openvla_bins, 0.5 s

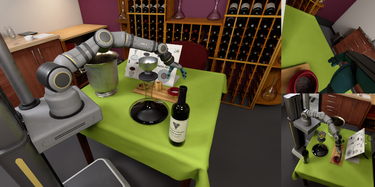R 220 -102 979, 4 83 56, 100 -4 -1, 81, tips 12 -10 103, 18 89 104, 3 89 105. Base. Camera 611, -4 -83 -55

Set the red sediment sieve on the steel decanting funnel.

129 132 132 128 130 128 255 128 128 128 128 128 128 128 128 128 128 128 128
